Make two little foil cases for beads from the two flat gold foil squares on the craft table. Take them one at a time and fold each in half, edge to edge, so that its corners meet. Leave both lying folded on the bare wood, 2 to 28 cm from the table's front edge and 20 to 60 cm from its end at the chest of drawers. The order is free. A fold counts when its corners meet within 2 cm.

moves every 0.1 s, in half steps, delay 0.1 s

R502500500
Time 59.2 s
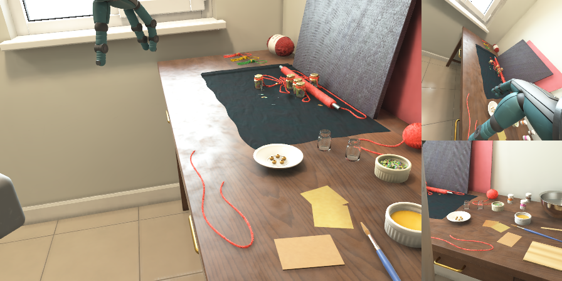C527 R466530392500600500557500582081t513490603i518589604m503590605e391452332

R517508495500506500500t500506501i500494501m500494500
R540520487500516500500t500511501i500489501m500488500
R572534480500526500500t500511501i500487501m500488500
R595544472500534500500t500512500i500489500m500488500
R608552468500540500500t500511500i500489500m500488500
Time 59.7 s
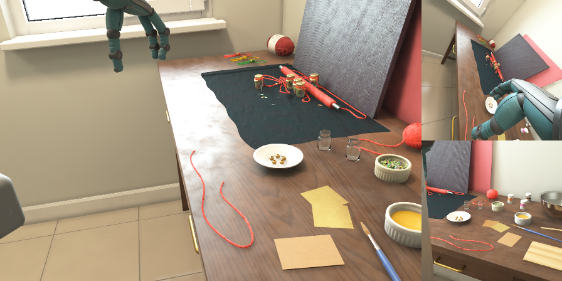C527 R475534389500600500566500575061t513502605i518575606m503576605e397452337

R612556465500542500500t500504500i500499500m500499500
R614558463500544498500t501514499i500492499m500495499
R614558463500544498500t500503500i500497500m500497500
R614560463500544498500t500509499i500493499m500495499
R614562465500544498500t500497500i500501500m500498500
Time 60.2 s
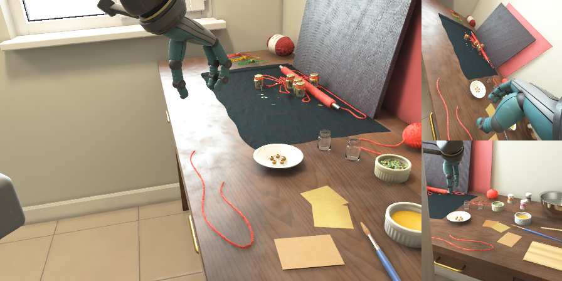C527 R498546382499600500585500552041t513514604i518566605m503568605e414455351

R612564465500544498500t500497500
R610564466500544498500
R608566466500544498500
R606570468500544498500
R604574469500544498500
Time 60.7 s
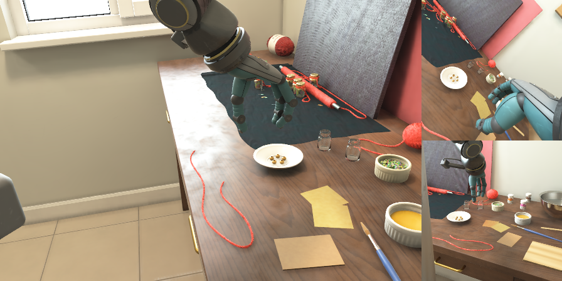C527 R520559375500600500597500524044t513511604i518567605m503567605e432467362

R603578471502544498500
R595582472502542498500
R587586476502540498500
R568584481500538498500
R549580488500532498500
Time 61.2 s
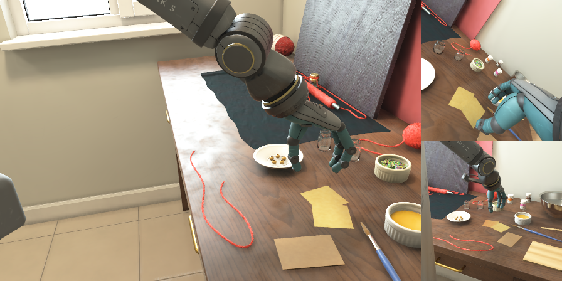C527 R539576369500600500600500494044t513511604i518567605m503567605e445489373

R528566495500524498500
R514548498
R506528499
hold
hold
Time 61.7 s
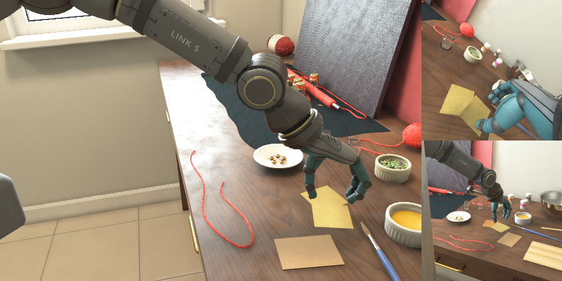C527 R542585368501600500599499484044t513511604i518567605m503567605e448499377

hold
R500502500
R500514500500502500500
R502528498
R502536498
R502534498500502500500
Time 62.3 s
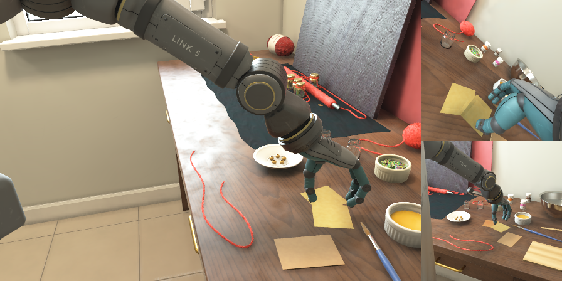C527 R542588368501600500599499483044t513511604i518567605m503567605e449502377

R502528500
R500522500
R500514500
R500508500
hold
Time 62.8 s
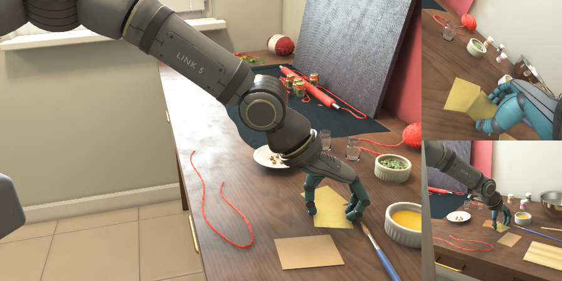C527 R543593368501600500598499482044t513511604i518567605m503567605e450505376

hold
R494504501
R486504500
R475504498
R467504497t499499500
R463504498
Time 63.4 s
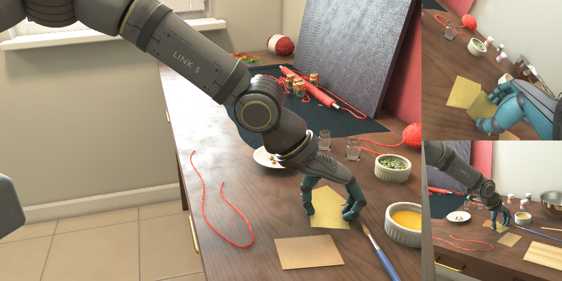C527 R540593367501600500598499482041t514513604i518568605m503567605e449502376

R461504498t498497500
R461504498t498496501
R463504498
R469504499t499495501
R476504500
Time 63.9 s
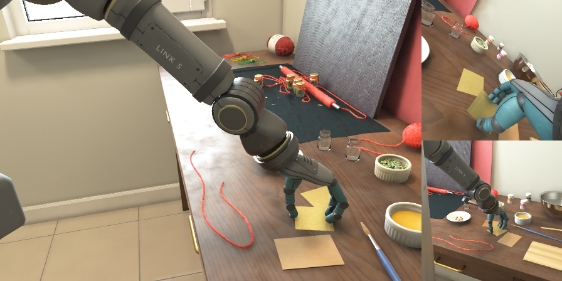C527 R533593367501600500598499482042t513513605i518568605m503567605e447495375

R484506501t499495500
Rt499495500
Rt499495500
Rt499495500
R498506500
Rt500495500
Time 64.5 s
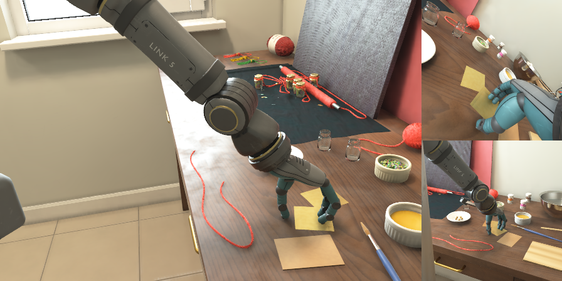C527 R531593367501600500598500482045t512510605i518568605m503567605e447493375

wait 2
R498498500t500497500
R500490500t500498500
R514490502
R527492502t500502500
R526504500t500503500
R516512501
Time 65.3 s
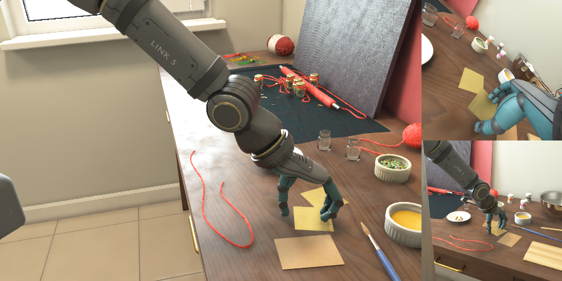C527 R534592367501600500598499482046t512508605i518568605m503567605e447496376

R506512499
hold
hold
R502500500t501502500
R502494500
R502496500
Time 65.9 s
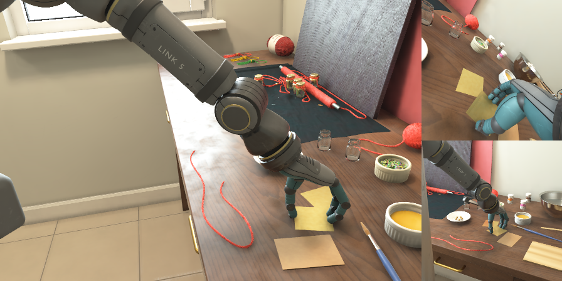C527 R535593367500600500598500483045t512510605i518568605m503567605e448497376

R502500500
R500504500
R500506500
R500506500
hold
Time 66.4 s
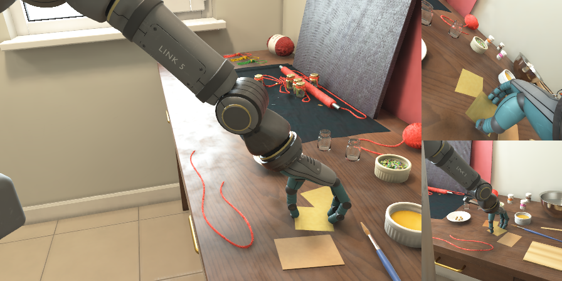C527 R535593367501600500598499483044t513511605i518568605m503567605e448497375

hold
Ri500493500m500494500
Rt500506500i500491500m500491501
Rt501514500i500491500m500491501
Ri500492500m500493500
Ri500492500m500493500
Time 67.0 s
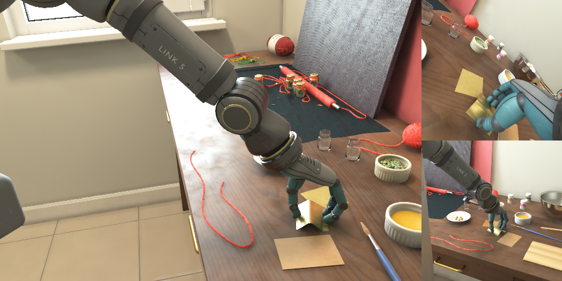C527 R535593367500600500598500483027t513518605i518557605m504557606e448497375

Ri500497500m500497500
hold
Ri500502500m500501500
hold
Rm500501500
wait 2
Rt499487500i500509500m500509500
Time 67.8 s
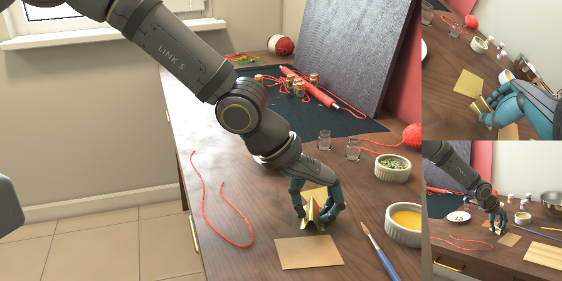C527 R535593367500600500598500483020t514523605i518555605m504555605e448497375

Rt498480499
Rt498478499i500509500m500509500
Rt499483499i500506500m500507500
Rt499489499i500507500
Rt499498499i500510499
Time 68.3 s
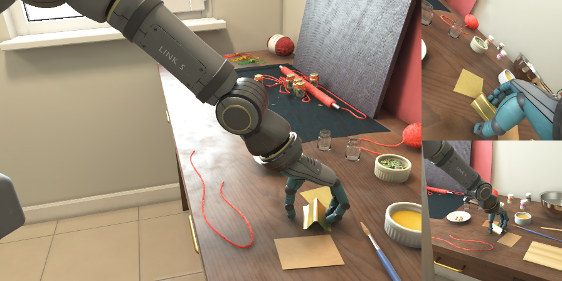C527 R535593367501600500598499483051t512502604i518565605m503565605e448497375

R500504500t500503500i500511499
Rt501506501m500503501
Rt501506501i500498501m500505501
Rt501510501i500494501m500506502
Rt502512501i500493501m500507502
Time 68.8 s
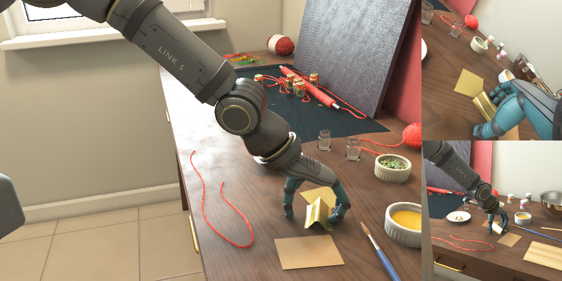C527 R535593367501600500598499483054t512504604i518574605m504568605e448497376

Rt502513500
Rm499504501
Rt501504499m499501500
Rt501494499m499499499
R500500500
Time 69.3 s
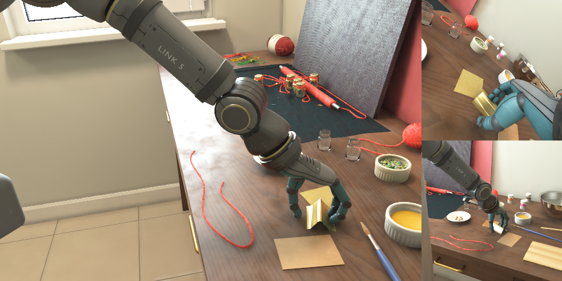C527 R535593367501600500598499483040t514516604i518568606m503570606e448497376

R502490500t500488501m501497500
R502486500t499488500m501498500
R502486500t500496500
Rt500502500
Rt500505500
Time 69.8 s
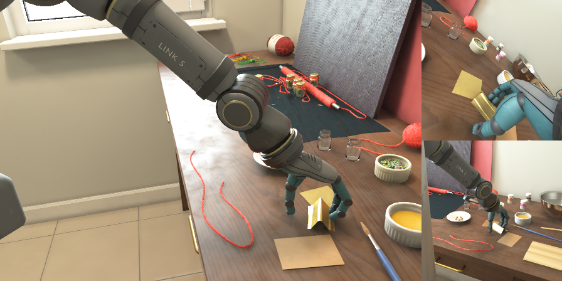C527 R536591367501600500598499482052t514503604i518568606m504567605e448496376

hold
hold
Rt501507500
Rt502517501
Rt501514501
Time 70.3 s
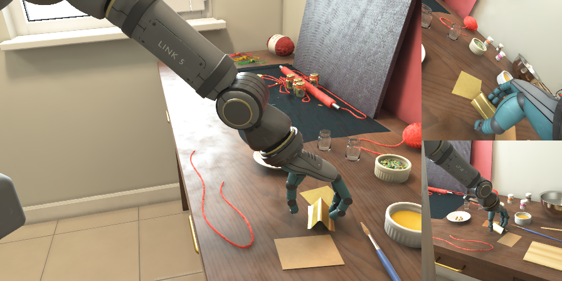C527 R536591367501600500598499483044t514511604i518568606m504567605e447496376

Rt501514500
Rt501511500
hold
hold
hold
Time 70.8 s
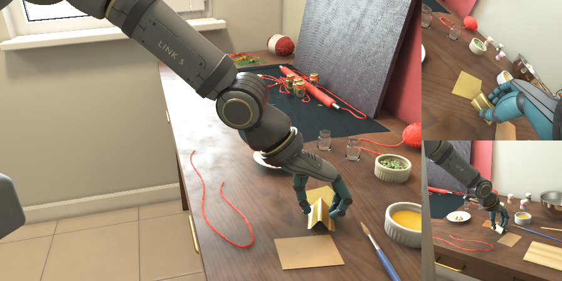C527 R536591367501600500598499483025t516530605i518568606m504567605e447496376

hold
Ri500494499m500495500
hold
Ri500495500
hold
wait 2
